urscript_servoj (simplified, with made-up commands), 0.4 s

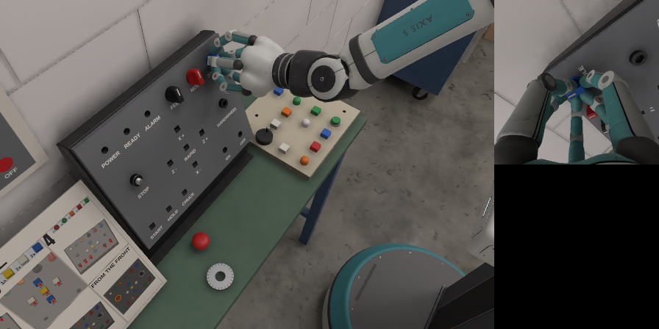R joints -25 22 117 -134 34 59, 714 196 299, 93 -1 -38, 1 100 0, 10, tips 0 -13 144, 20 -6 147, 7 11 144, -7 10 144, -21 -6 147. Torso joints 774. Base. Camera 340 665 831, 30 -47 -83, -82 -58 4
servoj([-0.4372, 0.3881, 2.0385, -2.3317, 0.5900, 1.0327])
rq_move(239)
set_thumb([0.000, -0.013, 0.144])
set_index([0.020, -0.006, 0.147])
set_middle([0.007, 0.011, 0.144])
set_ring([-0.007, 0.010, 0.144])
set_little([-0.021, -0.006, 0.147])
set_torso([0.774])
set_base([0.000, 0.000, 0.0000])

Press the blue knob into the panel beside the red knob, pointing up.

servoj([-0.4369, 0.3855, 2.0407, -2.3314, 0.5878, 1.0323])
rq_move(226)
set_thumb([0.000, -0.017, 0.144])
set_index([0.023, -0.008, 0.146])
set_middle([0.009, 0.013, 0.144])
set_ring([-0.009, 0.013, 0.143])
set_little([-0.024, -0.007, 0.147])
set_base([0.000, 0.000, 0.0003])
